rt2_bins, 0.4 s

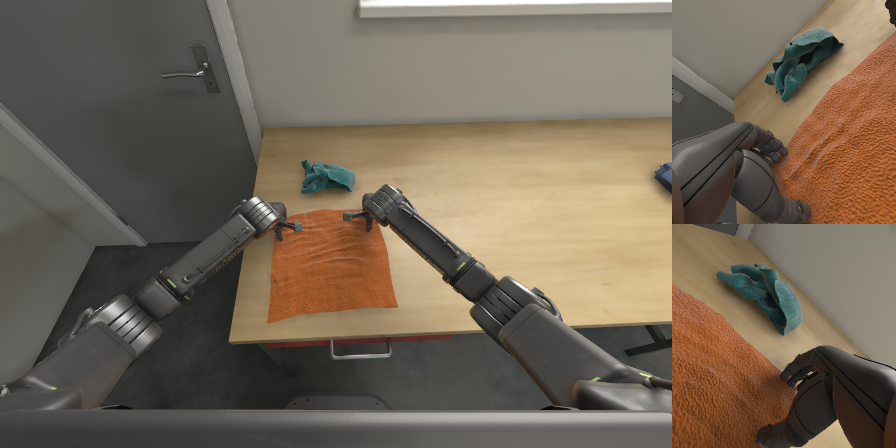R 597 -88 815, 0 0 -100, 100 2 0, 56, tips 12 5 105, 17 73 105, 3 74 105, -11 74 102, -23 74 92. L 566 150 813, 0 0 -100, -100 -2 0, 55, tips 12 -6 105, 17 -74 106, 3 -73 105, -11 -74 102, -23 -75 91. Base. Head 0 54. Camera 126 0 1449, 58 0 -81, 0 -100 0

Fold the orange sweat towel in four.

0 128 127 125 128 128 128 79 128 128 128 128 128 128 128 128 128 128 128 128 128 128 128 128 128 127 128 128 128 79 128 128 128 128 128 128 128 128 128 128 128 128 128 128 128 128 128 128 128 128
